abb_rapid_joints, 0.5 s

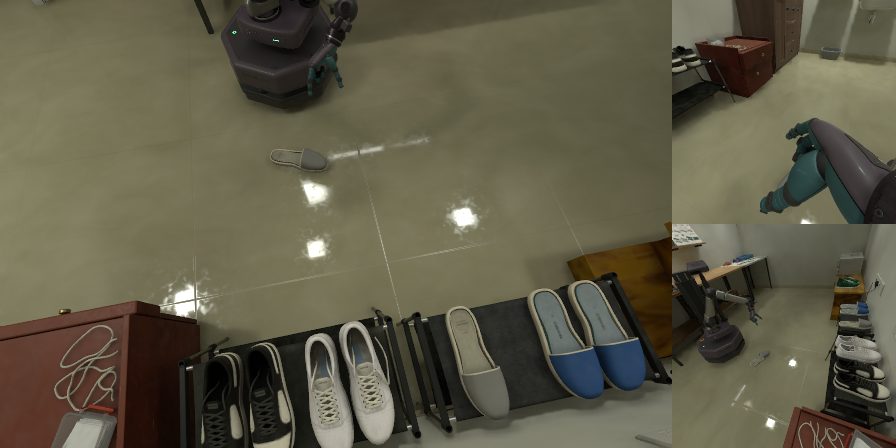R joints -55 31 15 91 118 -70 -17, 423 424 455, 46 35 -82, 60 -80 0, 66, tips 15 -8 124, 15 102 125, 6 44 74, -10 40 66, -21 39 59. Torso joints 77. Base. Camera 1176 787 1308, -33 -16 -93, -36 93 -3
MoveAbsJ [-55.3,30.5,15.1,90.9,117.6,-69.7,-17.3], vmax, fine, tool0;
g_MoveTo 65.6;
Set_thumb [15.4,-7.9,123.8];
Set_index [15.4,101.5,124.6];
Set_middle [6.2,43.9,74.1];
Set_ring [-9.8,40.2,65.8];
Set_little [-21.1,38.7,59.1];
Set_torso [77.2];
Set_base [0.0,0.0,0.0];

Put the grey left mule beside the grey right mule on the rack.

MoveAbsJ [-45.5,28.0,8.9,115.6,88.1,-37.9,-5.3], vmax, fine, tool0;
g_MoveTo 65.8;
Set_thumb [15.3,-8.0,123.7];
Set_index [15.4,101.6,124.4];
Set_middle [6.3,43.9,74.2];
Set_ring [-9.9,40.1,65.3];
Set_little [-20.7,39.0,58.7];
